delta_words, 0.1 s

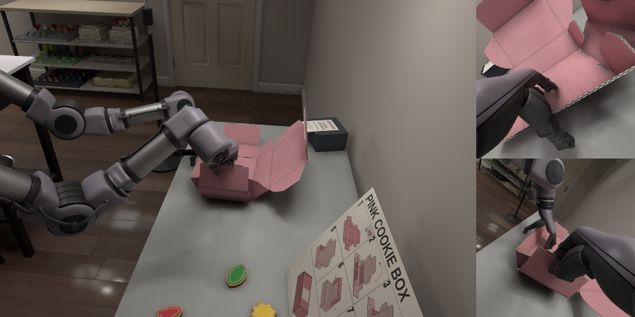R -44 579 807, 3 98 21, 14 -21 97, 0, tips 15 40 124, 21 54 125, 5 54 125, -12 42 56, -28 39 51. L -75 686 976, -6 99 -9, -99 -5 14, 96, tips 16 12 121, 25 -99 127, 5 -107 124, -16 -106 122, -40 -102 103. Base. Camera 1506, 1 56 83, 100 -2 0

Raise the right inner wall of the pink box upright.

R right 3 up 4 away 25 tipnear 3 ccw 1t503515494i499490496m500493496r500500500l500500500 L left 5 down 7 near 1 tipleft 2 close 1t500500500i500498499m500503502r500500500l500499500 B500500500
